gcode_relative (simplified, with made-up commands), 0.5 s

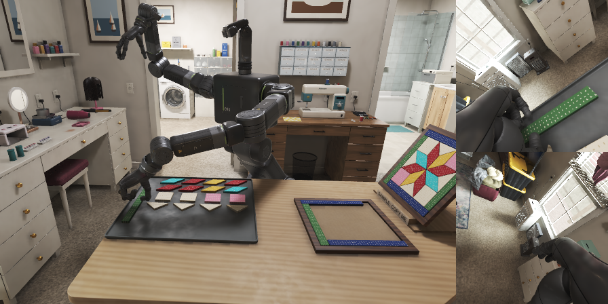R 344 -395 474, 0 0 -100, 100 0 0, 96, tips 15 -12 123, 21 106 124, 4 106 125, -13 107 122, -28 104 102. L 652 62 20, 0 0 -100, -64 77 0, 14, tips 17 -26 106, 17 -67 108, 7 -44 74, -10 -40 66, -21 -39 60. Base. Camera 1059 851 514, -69 -63 -35, -67 74 1

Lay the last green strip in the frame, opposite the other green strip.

T2 G91 G1 X-1.5 Y-0.7 Z-12.8
